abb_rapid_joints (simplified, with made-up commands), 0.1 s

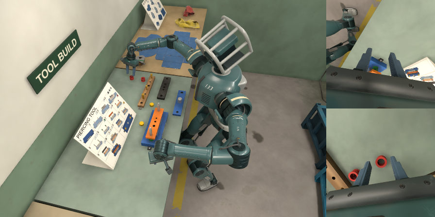R joints 78 79 -81 73 -80 77 -51, 460 -546 58, 19 18 -97, 68 -73 0, 47. L joints 121 59 -123 95 -61 77 -67, 469 296 142, -2 -26 -97, 100 -8 0, 42. Torso joints 375. Base. Camera 599 821 1122, -19 -65 -74, -96 29 -2
T_ROB_R: MoveAbsJ [78.2,79.4,-81.3,73.2,-79.6,77.2,-50.9], v10, fine, tool0;
T_ROB_R: g_MoveTo 46.9;
T_ROB_L: MoveAbsJ [121.1,58.7,-122.7,94.6,-61.0,77.2,-66.6], v10, fine, tool0;
T_ROB_L: g_MoveTo 42.0;
Set_torso [375.0];
Set_base [0.0,0.0,0.0];

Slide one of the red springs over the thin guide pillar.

T_ROB_R: MoveAbsJ [77.3,79.5,-81.6,73.4,-79.5,75.9,-50.6], v40, fine, tool0;
Set_base [0.0,0.2,0.0];
